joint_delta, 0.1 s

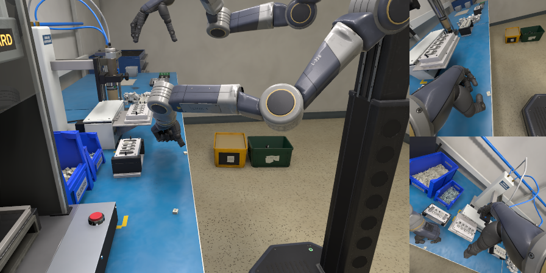R joints 24 87 -56 84 51 -99 45, 587 -112 365, 0 0 -100, 100 0 0, 96, tips 15 -12 123, 21 106 124, 4 106 125, -13 107 122, -28 104 102. L joints 5 49 -45 46 72 -72 -42, 530 -34 41, -33 -14 -93, -39 92 0, 11, tips 17 -28 106, 18 -66 108, 6 -43 74, -10 -40 66, -21 -39 59. Torso joints 667. Camera 541 852 413, -10 -92 -37, -99 11 -1

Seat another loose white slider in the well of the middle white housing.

L478511504457520483449501t500500500i500500500m500500500r500500500l500500500
